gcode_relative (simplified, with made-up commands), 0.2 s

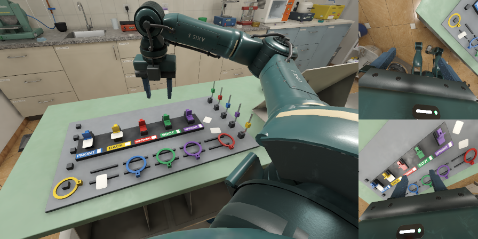R 458 -312 201, 8 -8 -99, -71 -70 0, 56. L 362 206 285, 0 0 -100, 0 -100 0, 110. Base. Head -43 40. Camera 91 -58 465, 56 -52 -64, -68 -73 0

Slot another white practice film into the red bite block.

M100 (base) 9.4 14.2 -6.1
